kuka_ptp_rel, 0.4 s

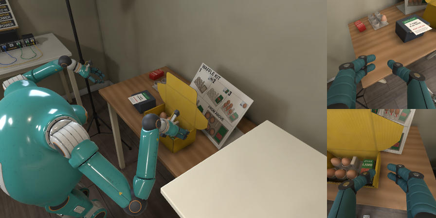R joints 17 48 26 135 47 -97 113, 444 -405 164, 74 -3 -67, -5 -100 0, 26, tips 0 -22 146, 12 21 147, -12 21 147. L joints 20 65 3 131 -117 65 -88, 475 271 144, 68 -36 -63, -60 -78 -20, 26, tips 0 22 145, 12 -21 147, -12 -21 146. Torso joints 470. Base. Camera -174 -888 916, 56 54 -62, 69 -72 0

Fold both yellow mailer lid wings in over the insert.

R: PTP_REL {A1 6.76, A2 6.25, A3 3.85, A4 -15.50, A5 16.41, A6 2.62, A7 -17.89}
R: GRIP(26.4)
L: PTP_REL {A1 21.40, A2 -6.32, A3 -14.91, A4 -9.00, A5 3.82, A6 5.77, A7 -2.32}
L: GRIP(25.6)
